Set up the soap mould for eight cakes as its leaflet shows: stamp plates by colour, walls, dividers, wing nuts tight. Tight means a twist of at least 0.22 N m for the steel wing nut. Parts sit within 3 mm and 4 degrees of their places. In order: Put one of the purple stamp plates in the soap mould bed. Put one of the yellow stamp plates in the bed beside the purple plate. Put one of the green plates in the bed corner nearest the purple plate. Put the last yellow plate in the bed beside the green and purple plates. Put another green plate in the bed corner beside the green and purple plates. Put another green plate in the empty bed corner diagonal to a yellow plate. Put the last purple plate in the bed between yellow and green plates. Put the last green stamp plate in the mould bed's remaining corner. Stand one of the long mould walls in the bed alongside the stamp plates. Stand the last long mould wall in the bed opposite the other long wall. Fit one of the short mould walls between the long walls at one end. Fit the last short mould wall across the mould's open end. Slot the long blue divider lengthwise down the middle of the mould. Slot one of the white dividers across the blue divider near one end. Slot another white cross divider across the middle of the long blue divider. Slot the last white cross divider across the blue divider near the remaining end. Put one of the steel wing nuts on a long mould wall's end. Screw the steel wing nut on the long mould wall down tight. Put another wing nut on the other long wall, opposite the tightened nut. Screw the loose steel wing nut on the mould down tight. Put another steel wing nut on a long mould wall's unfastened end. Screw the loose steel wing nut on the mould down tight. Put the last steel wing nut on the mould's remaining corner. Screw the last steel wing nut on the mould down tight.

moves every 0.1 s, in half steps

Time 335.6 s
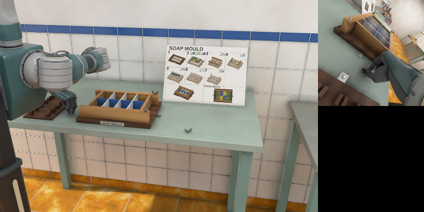C525 R393662592509600499599491486000t515540624i516554625m506544573r490541565l479539558e435591568

R498498498m500500497r500500497
R498486498m500500497r500500497l501501498
R498468498i504478489m500500497l501500498e501470504
R500440500m500500497r500500497l500500498e503438507
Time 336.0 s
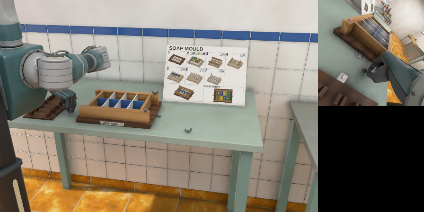C525 R393659592509600499599491486000t515541624i517553625m506544569r490540561l479540555e435589569

R503414505500498500500m500500497r500500497l500500498e505420505
R519398521500490500500
R540398541500482500500m500500497r500501497l500501498e532412489
R562422563500474500500e550440482
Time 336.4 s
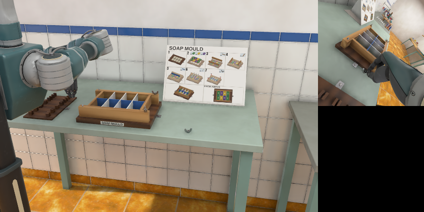C525 R397640597509600500599491493000t514541623i518553625m506544566r490541558l479540553e439571568

R580450581500468500500t504523490m500500497l500501498e563478478
R588478590500464500500m500501498r499501499l500501499e559482478
R588496590500462500500e546468478
R578512580502466498500e534474481
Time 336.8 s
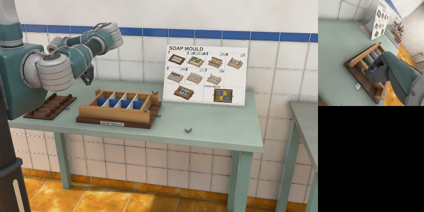C525 R415633615508600500598492517000t514541624i518553625m506545563r490542557l478541551e450565564

R560524563502474498500t505522490m500500499r500502499e526502488
R534532536502484498500e515518496
R514532515e504516501
R500522502e500514502
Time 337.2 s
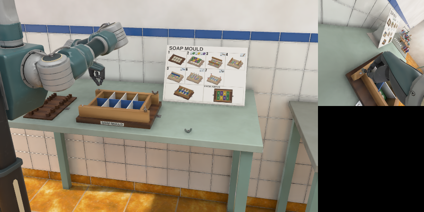C525 R424639624509600502595491530000t515541624i518553625m506545562r490543556l478541551e454566562

Re498506502
hold
hold
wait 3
R496500499
